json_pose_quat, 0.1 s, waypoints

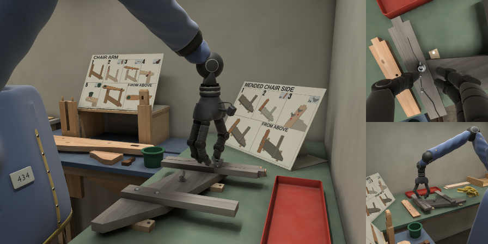R 629 143 890, 1 0 -100, -61 -79 0, 35, tips 0 -29 177, 15 28 178, -15 28 178. Base. Camera 676 -729 1175, -14 97 -21, 99 14 -1
{"arm": {"position": [0.629, 0.143, 0.890], "rotation": [0.001, -0.946, 0.324, -0.006], "gripper": 0.035, "thumb": [0.000, -0.029, 0.177], "index": [0.015, 0.028, 0.178], "middle": [-0.015, 0.028, 0.178]}, "base": [0.000, 0.000, 0.000]}

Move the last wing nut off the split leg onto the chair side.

{"arm": {"position": [0.649, 0.146, 0.884], "rotation": [0.002, -0.945, 0.327, -0.002], "gripper": 0.036, "thumb": [0.000, -0.029, 0.176]}, "base": [0.001, 0.000, 0.000]}
